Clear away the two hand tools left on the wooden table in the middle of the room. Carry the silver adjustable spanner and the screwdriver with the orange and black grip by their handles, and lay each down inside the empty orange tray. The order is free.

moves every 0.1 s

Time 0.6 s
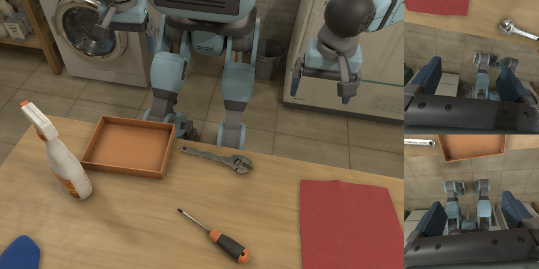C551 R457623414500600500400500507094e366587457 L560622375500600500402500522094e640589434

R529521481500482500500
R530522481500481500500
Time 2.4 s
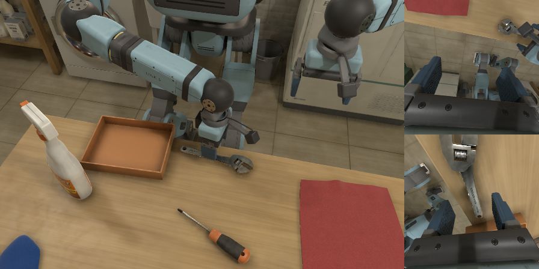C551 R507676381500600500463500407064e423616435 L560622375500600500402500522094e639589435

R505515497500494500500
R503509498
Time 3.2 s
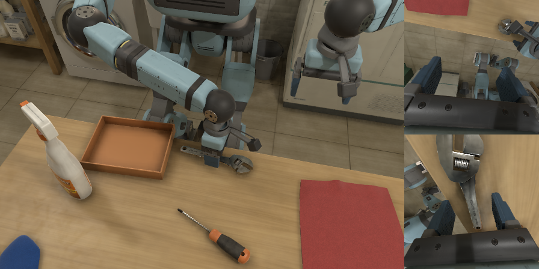C551 R508684381500600500467500406056e426621436 L560622375500600500402500522094e639589435

R500516501500500500485
R500511500
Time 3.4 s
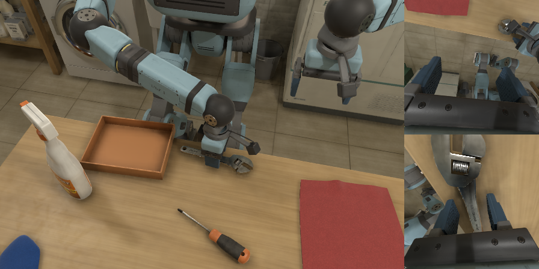C551 R508687381500600500467500406049e427623436 L560622375500600500402500522094e639589435

R500507500
hold
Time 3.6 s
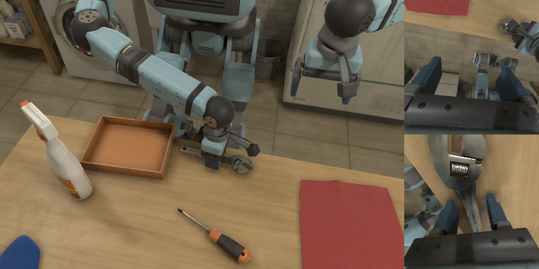C551 R508688381500600500467500406049e427624436 L560622375500600500402500522094e639589434

hold
R500500500500500500460
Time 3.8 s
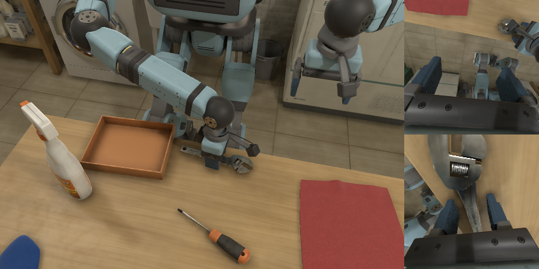C551 R508688381500600500467500406038e427624436 L560622375500600500402500522094e639589434

R500500500500500500460
R500500500500500500472
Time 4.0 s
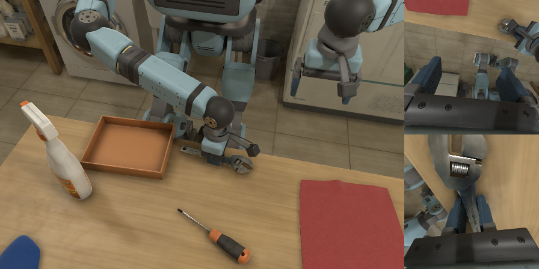C551 R508688381500600500467500406022e427624436 L560622375500600500402500522094e639589434

hold
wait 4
R500492500 L496504495500498500500
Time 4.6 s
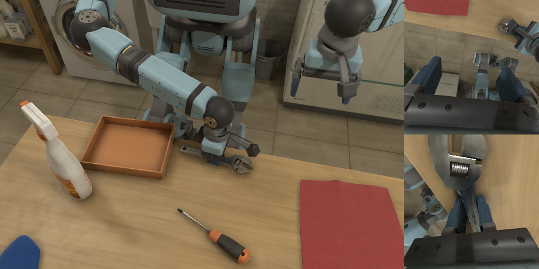C551 R508688381500600500467500406022e427624436 L560622375500600500402500522094e639589434

R500483500e497489499 L490508488500495500500
R500469500e495480498 L483515479500490500500
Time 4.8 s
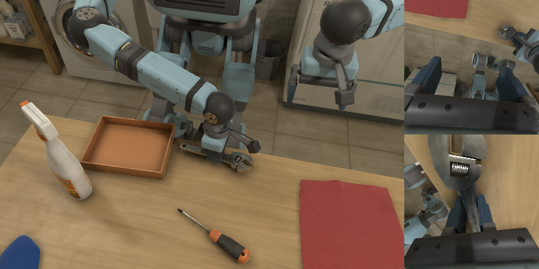C551 R508683381500600500467500406022e426622436 L557624371500600500401500517094e637589432

R498458501e493475497 L477520471500486500500
R489456502500497499500 L473524466500483500500
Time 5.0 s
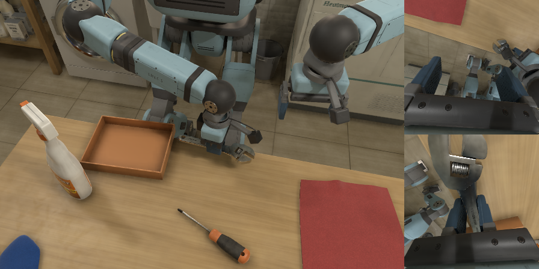C551 R508676381500600500467500406022e425617435 L553628367500600501400500508094e632590428

R477464505500492499500 L471524464499482500497
R463480508500489500500 L471525465499482500500
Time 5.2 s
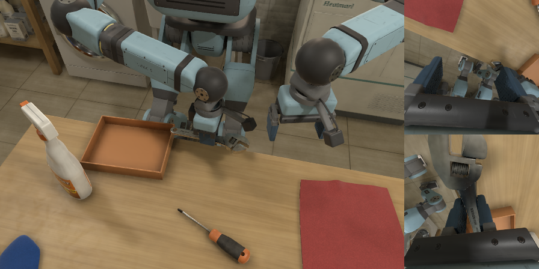C551 R501666382500600500474500403022e419613435 L545635357500600500400500491091e624591422

R454495511500488500500e452495507 L471526465499481500496e463507477
R450502512501488500500e450497510 L472527465499481500500e461508478
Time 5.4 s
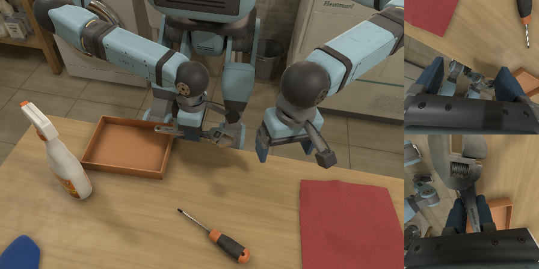C551 R490666385500600500484500401022e408611437 L539641349500600500403500476087e616593416

R449503512501488500500e452499512 L472527466500482500496e459508480
R449502511500487500500e454500515 L473529466500482500500e457511482
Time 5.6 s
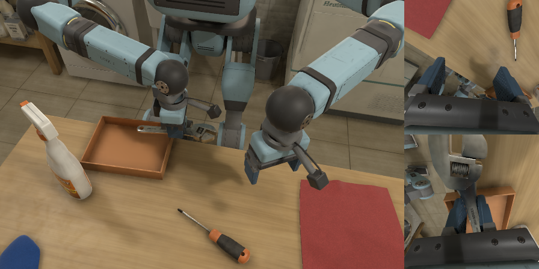C551 R482667387500600500490500400022e397611439 L534645343500600501406500466083e607594412

R450502511500487500500e454499517 L474529466499481500496e456515483
R450505512500488500500e456500519 L474531468499481500500
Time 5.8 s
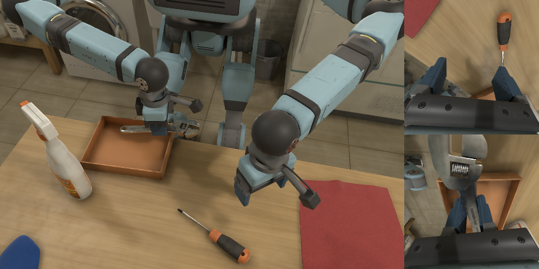C551 R471667389500600500501500400022e387611443 L529652336500600501412501453079e597598408

R452507512500488500500e458502521 L475533469499481500496
R458510510501489500500e467502518 L477536471499482500500
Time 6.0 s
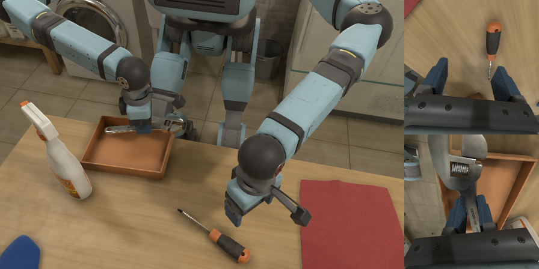C551 R458669392500600500512499401022e378611448 L522661327500600501421501438075e586602405

R467511507501491500500 L479538474499482500500
R478509505500495500500 L484537479499484500500
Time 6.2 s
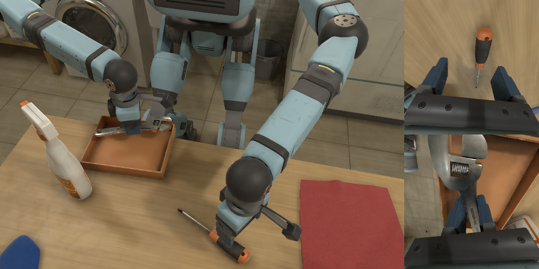C551 R451672394501600500518500402022e372612451 L517669322500600501430501428075e575608404

R487505503500498500500 L489531485499487500500
L493521491499492500500
